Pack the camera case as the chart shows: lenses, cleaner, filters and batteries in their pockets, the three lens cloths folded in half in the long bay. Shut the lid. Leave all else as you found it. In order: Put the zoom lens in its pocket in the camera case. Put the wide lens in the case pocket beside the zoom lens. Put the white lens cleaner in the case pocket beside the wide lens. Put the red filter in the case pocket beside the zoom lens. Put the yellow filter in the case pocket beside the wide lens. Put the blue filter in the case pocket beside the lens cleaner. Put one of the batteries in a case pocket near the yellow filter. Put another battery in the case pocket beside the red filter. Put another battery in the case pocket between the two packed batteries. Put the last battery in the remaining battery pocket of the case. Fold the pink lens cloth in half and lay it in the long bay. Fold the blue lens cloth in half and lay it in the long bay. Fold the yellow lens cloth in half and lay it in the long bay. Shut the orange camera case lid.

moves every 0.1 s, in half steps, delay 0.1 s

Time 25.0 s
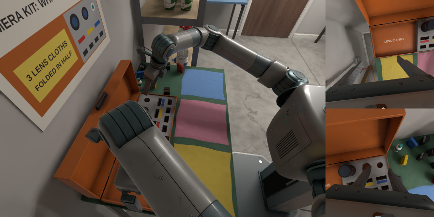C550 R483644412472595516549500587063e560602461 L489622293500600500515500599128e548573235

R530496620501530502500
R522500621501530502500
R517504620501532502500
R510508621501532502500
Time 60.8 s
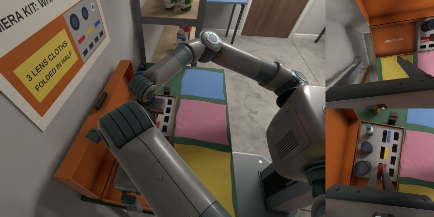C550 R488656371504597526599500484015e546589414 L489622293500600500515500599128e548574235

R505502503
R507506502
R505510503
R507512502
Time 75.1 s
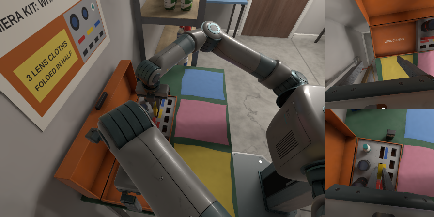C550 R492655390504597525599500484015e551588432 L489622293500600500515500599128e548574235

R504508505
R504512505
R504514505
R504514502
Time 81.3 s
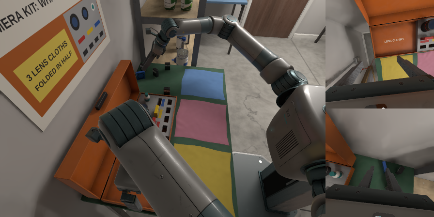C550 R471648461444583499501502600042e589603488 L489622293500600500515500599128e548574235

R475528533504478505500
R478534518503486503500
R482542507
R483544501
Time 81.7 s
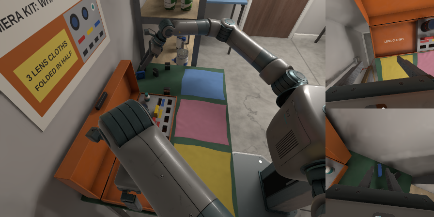C550 R467652467443582493489500599042e588608489 L489622293500600500515500599128e548574235

R486546498
R485546497
R488544497
R488538497
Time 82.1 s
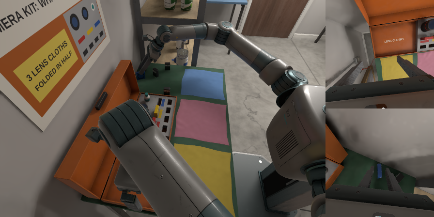C550 R464660467443582493488500599042e586611489 L489622293500600500515500599128e548574235

R492528496
R496520498
hold
hold
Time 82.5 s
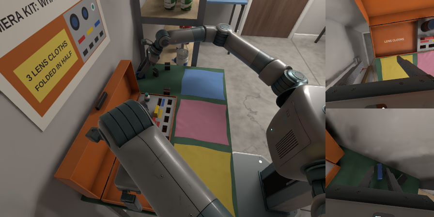C550 R462665467443582493488500599042e585614488 L489622293500600500515500599128e548574235

hold
R502498499
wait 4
R502498496
hold
hold
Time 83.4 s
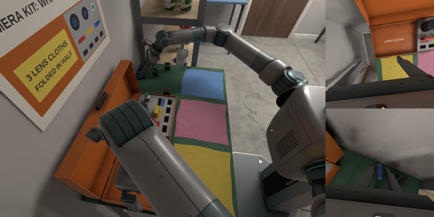C550 R462666467443582493488500599042e585614488 L489622293500600500515500599128e548574235

R500496497
hold
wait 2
R503498500501500502497
hold
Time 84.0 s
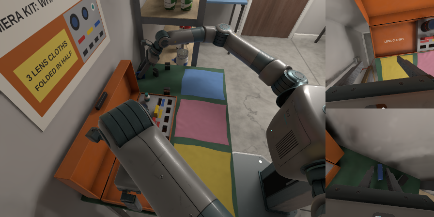C550 R462666466443582493488500599042e584614488 L489622293500600500515500599128e548574235

R503498500500500500497
hold
R502498499500500500497
hold
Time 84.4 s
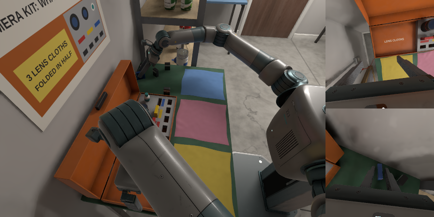C550 R462666466443582493488500599036e584614488 L489622293500600500515500599128e548574235

R502498499500500500497
hold
R502496499500500500497
hold
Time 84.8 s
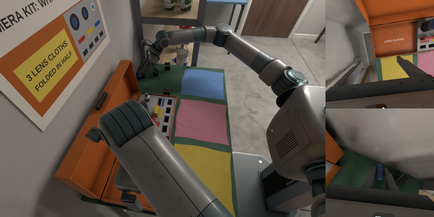C550 R462666466443582493488500599030e584614488 L489622293500600500515500599128e548574235

R502496499500500500497
hold
R502498499500500500497
hold
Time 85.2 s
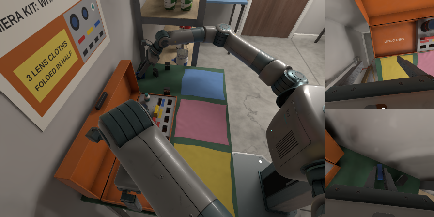C550 R462666466443582493488500599024e584614488 L489622293500600500515500599128e548574235

R503498497500500500497
hold
R502498499500500500497
hold
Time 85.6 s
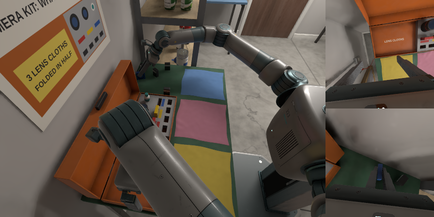C550 R462666466443582493488500599018e584614488 L489622293500600500515500599128e548574235

R502496499501500502497
hold
hold
R502498499500500500500
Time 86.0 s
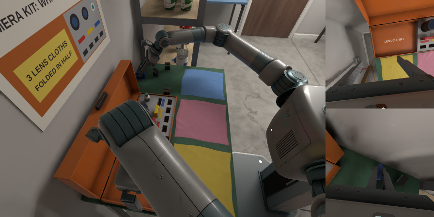C550 R462666466443582493488500599015e584614488 L489622293500600500515500599128e548574235

R502498499
hold
hold
R504490499
R504482499
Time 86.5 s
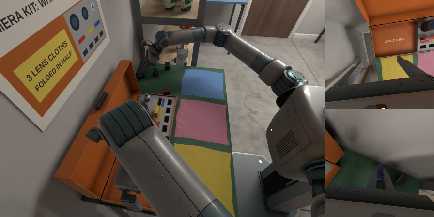C550 R462666466443582493488500599015e584614488 L489622293500600500515500599128e548574235

R507468499
R510456497e499476496
R513442497
R516432495
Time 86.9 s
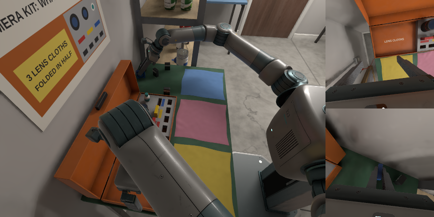C550 R463662466443582493488500599015e585613488 L489622293500600500515500599128e548574235

R519430495500502500500
R522434492500506500500
R530444489500514500500
R537456483500522500500
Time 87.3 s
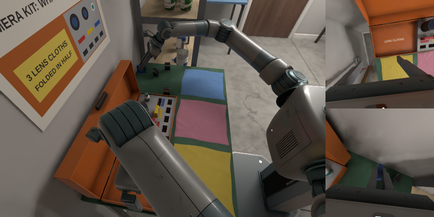C550 R465652466443582494489500599015e587607488 L489622293500600500515500599128e548574235

R546470478500532500500
R553480473500540500500
R557486472500544500500
R560490470500546500500
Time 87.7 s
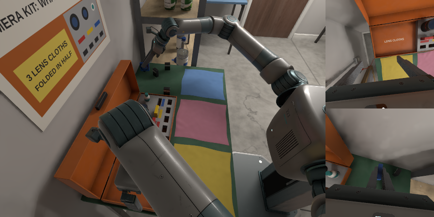C550 R472646463442582502504500600015e590603489 L489622293500600500515500599128e548574235

R562490468500546500500
R562492468500548500500e493468485
R558492466499548498500e487466480
R554492465499548498500
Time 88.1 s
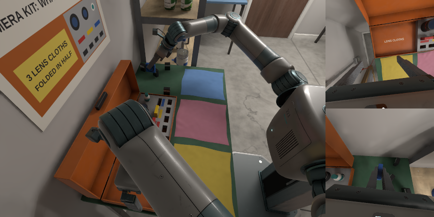C550 R481645458445582517529500596015e592599489 L489622293500600500515500599128e548574235

R546494461499548498500
R536494456502546499500
R528496452502546499500
R521496447500546500500
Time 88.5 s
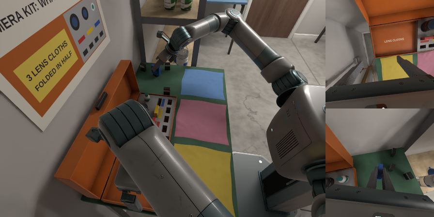C550 R489644452451582530553500585015e588594484 L489622293500600500515500599128e548574235

R519498447500548500500
R517498445500548500500
R517498445500548500500
R517498445500546500500
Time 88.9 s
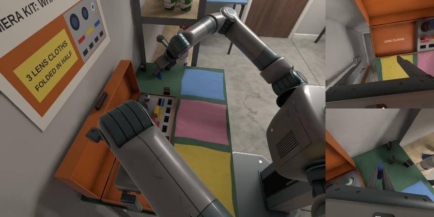C550 R492644444461582542573500568015e579589475 L489622293500600500515500599128e548574235

R517498445500546500500e442476421
R519498444500546500500e448468416
R516496443500548500500e452458408
R515496442500548500500e456456404
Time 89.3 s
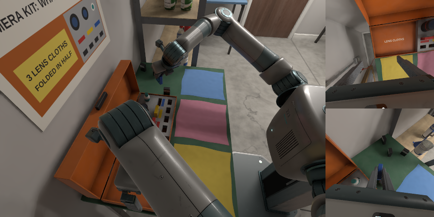C550 R494644435473582551588500547015e570585463 L489622293500600500515500599128e548574235

R511496440500548500500e457458399
R508498440500546500500e460462396
R504498438500546500500e460468393
R501498438500546500500e460484396
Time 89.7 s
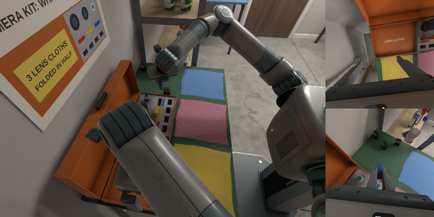C550 R496644426488582556598500522015e564578448 L489622293500600500515500599128e548574235

R501500440501544502500
R501504443501542502500
R501512453500534503500
R501520463498526501500
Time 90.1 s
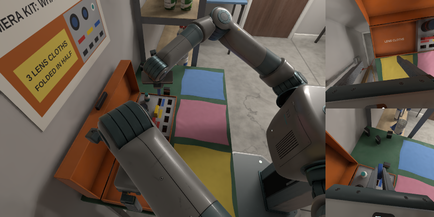C550 R495645416502582558600500497015e558576433 L489622293500600500515500599128e548574235

R502530478500518500500
R503536488500510500500
R503540495
R502536499
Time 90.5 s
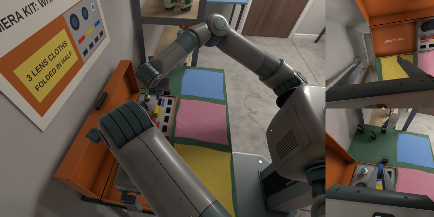C550 R495649411509582557599500485015e554580427 L489622293500600500515500599128e548574235

R503528500
R501518502
R501510502
hold
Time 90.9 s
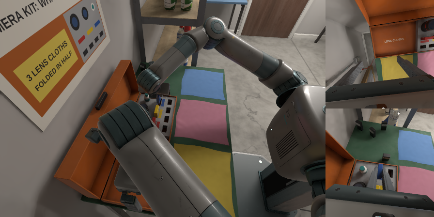C550 R495654410509582557599500484015e552582427 L489622293500600500515500599128e548574235

hold
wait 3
R503498503
R504498505
hold
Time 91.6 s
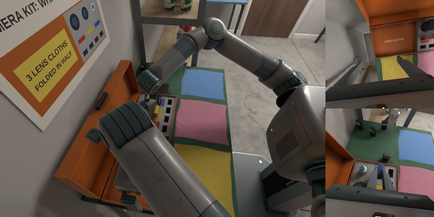C550 R495655411509582557599500484015e552583428 L489622293500600500515500599128e548574235

hold
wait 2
R501500502
R504504502
R504508502
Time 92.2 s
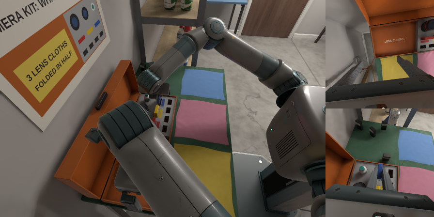C550 R495655411509582557599500484015e552583428 L489622293500600500515500599128e548574235

R504512502
R503512503
R503514503
R503514503
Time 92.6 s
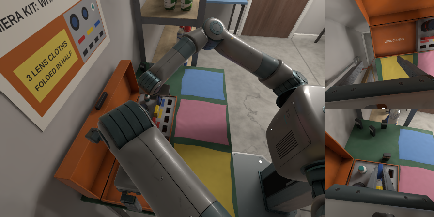C550 R496657411509582557599500484015e552583428 L489622293500600500515500599128e548574235

R504514502
R503514500
R503514500
R503514500
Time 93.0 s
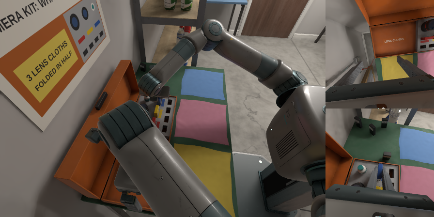C550 R496659411509582557599500484015e552585429 L489622293500600500515500599128e548574235

R503514500
R501514502
R501514502
R501514502
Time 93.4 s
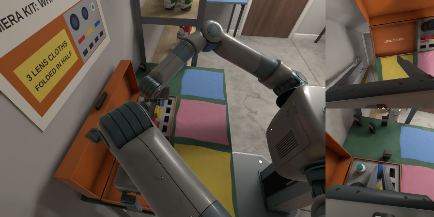C550 R496662411509582557599500484015e551586429 L489622293500600500515500599128e548574235

R503512500
R503512500
R504512502
R503510503
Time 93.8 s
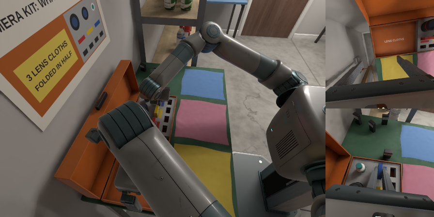C550 R496664411509582557599500484015e551587429 L489622293500600500515500599128e548574235

R501498502
hold
hold
hold
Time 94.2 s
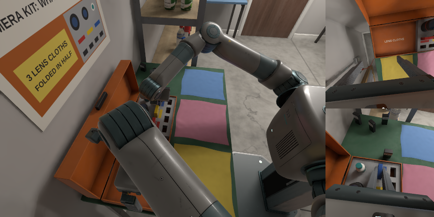C550 R496664411509582557599500484015e550587429 L489622293500600500515500599128e548574235

hold
hold
R504498502500500500509
hold
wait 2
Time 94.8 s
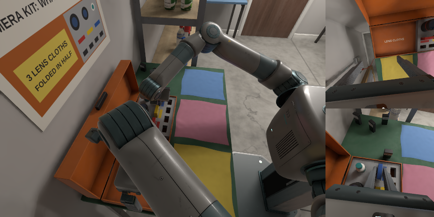C550 R496664411509582557599500484024e550587429 L489622293500600500515500599128e548574235

R501492502
R502486499
R502472499
R502460496
R502446496
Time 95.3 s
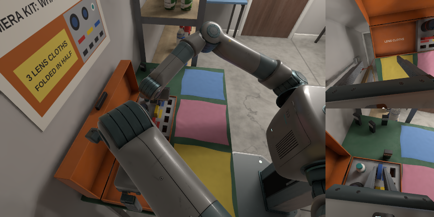C550 R496663411509582557599500484024e551587429 L489622293500600500515500599128e548574235

R502436499498500501530
R505436509
R507442525496498501500
R510454548493496501500
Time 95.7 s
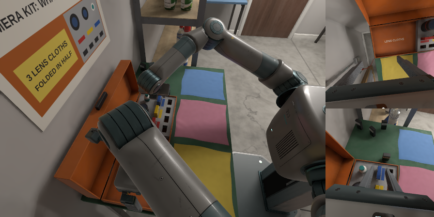C550 R496654411509582556599500484054e553582428 L489622293500600500515500599128e548574235

R515464570490494500500
R517476591489492499500
R519482603487490500500
R521488609486490501500e555496600
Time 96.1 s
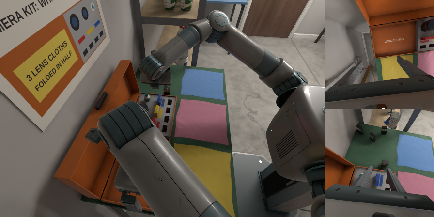C550 R497647420507585553599500487054e558579438 L489622293500600500515500599128e548574235

R522488611486490501500
R522488613486490501500
R522490613486488501500
R522494613486488501500
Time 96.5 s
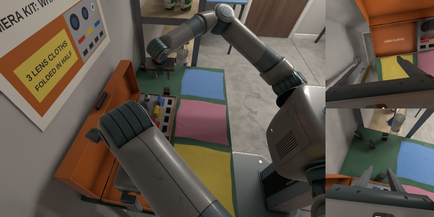C550 R500645437504588546600499493054e567578454 L489622293500600500515500599128e548574235

R519496613486490501500
R519502613486490501500
R516506613487490500500
R516508613487490500500e551530564
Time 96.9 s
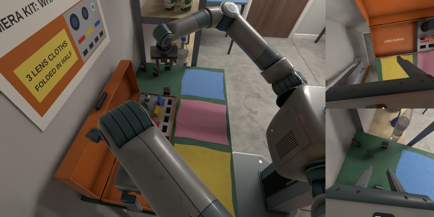C550 R503645455501592539600499499054e578582469 L489622293500600500515500599128e548574235

R515510611487490500500e548528556
R515512611487490500500e546528551
R514514607487490500500
R513518592488492502500
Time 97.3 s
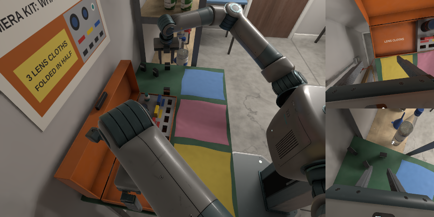C550 R505647473499595532600499505054e587586480 L489622293500600500515500599128e548574235

R510524577491494502500
R507530553
R505536535497498500500
R502542519
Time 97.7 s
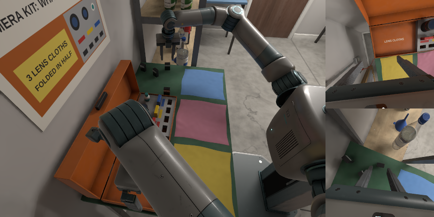C550 R506651487497597526600500509054e592591486 L489622293500600500515500599128e548574235

R502546512
R502548509
R502546506
R501542504
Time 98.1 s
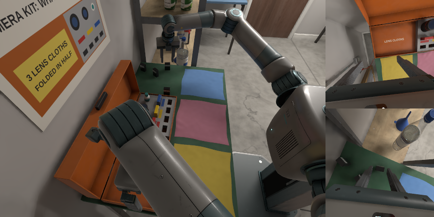C550 R506658490498597525600500509054e592595487 L489622293500600500515500599128e548574235

R501536504
R500526503
R501518502
hold
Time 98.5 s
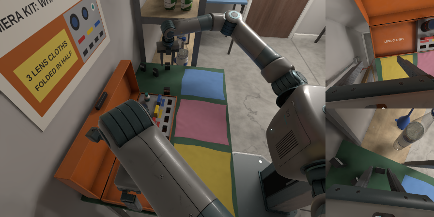C550 R506665491498597526600500509054e592598489 L489622293500600500515500599128e548574235

hold
R502500499
hold
hold
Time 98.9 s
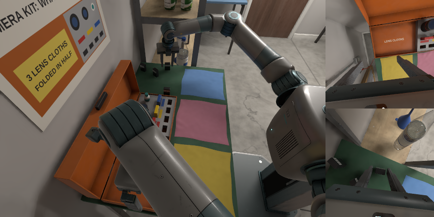C550 R506666491498597525600500509054e592599489 L489622293500600500515500599128e548574235

hold
hold
hold
R503496497
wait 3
R500496497501500502497
hold
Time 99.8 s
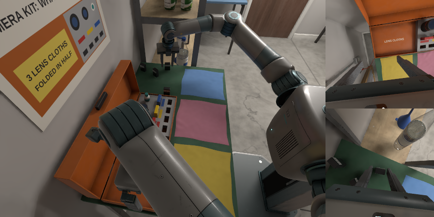C550 R506666491498597525600500509054e592599489 L489622293500600500515500599128e548574235

R502498499500500500497
hold
R502498499500500500497
hold
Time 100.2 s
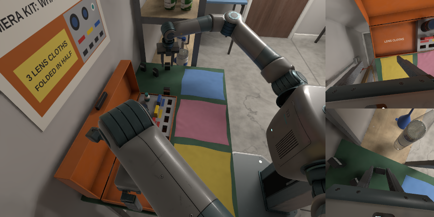C550 R506666491498597526600500509045e592599489 L489622293500600500515500599128e548574235

R503496497500500500497
hold
R502498499500500500497
R502498499
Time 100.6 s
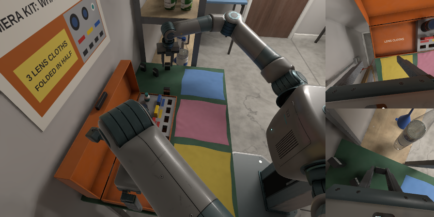C550 R506666490498597526600500509039e592599489 L489622293500600500515500599128e548574235

R502498499500500500497
R502498499
R502498499500500500497
hold
R502498499501500502497
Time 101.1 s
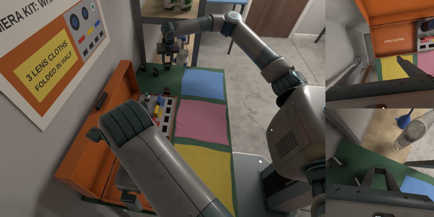C550 R506666491498597525600500509036e592599489 L489622293500600500515500599128e548574235

hold
hold
hold
R502492499
R502484499
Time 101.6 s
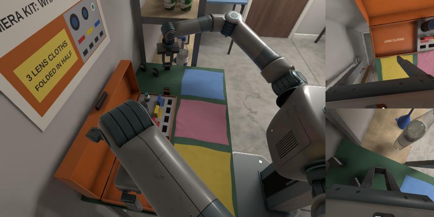C550 R506666490497597526600500509035e592599489 L489622293500600500515500599128e548574235

R502468499e495482491
R502454499
R502440499
R503430497
